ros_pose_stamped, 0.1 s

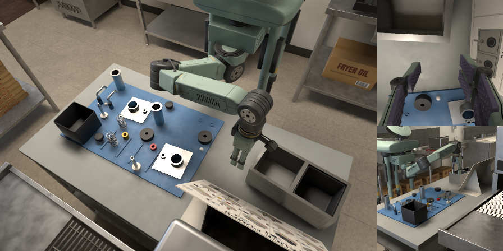R 611 233 1044, 0 0 -100, 100 -10 0, 59. Base. Camera 1030 315 1774, -49 -33 -81, -51 86 -5
pose: {position: {x: 0.6113, y: 0.2327, z: 1.0440}, orientation: {x: 0.740, y: 0.672, z: 0.001, w: 0.000}}
gripper: {position: 0.0592}
base: {forward: 0.0000, left: 0.0000, turn_left: 0.000}

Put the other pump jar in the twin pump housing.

pose: {position: {x: 0.6241, y: 0.1808, z: 1.0349}, orientation: {x: 0.737, y: 0.676, z: -0.004, w: -0.001}}
